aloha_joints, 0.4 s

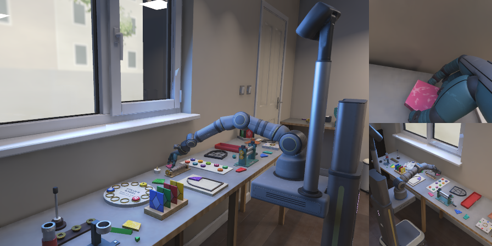R joints 2 67 17 57 131 -20 -105, 721 82 12, 17 34 -93, 89 -46 0, 30, tips 13 11 104, 12 70 106, 5 37 62. Torso joints 484. Base. Camera -247 1256 524, 59 -79 -16, -80 -60 2
[0.042, 1.173, 0.294, 0.988, 2.284, -0.346, -1.835, 0.37, 0.013, 0.011, 0.104, 0.012, 0.070, 0.106, 0.005, 0.037, 0.062, 0.484, 0.000, 0.000, 0.000]

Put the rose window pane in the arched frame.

[0.041, 1.174, 0.293, 0.987, 2.284, -0.345, -1.835, 0.15, 0.014, 0.027, 0.102, 0.014, 0.053, 0.103, 0.005, 0.037, 0.055, 0.484, 0.000, 0.000, 0.000]
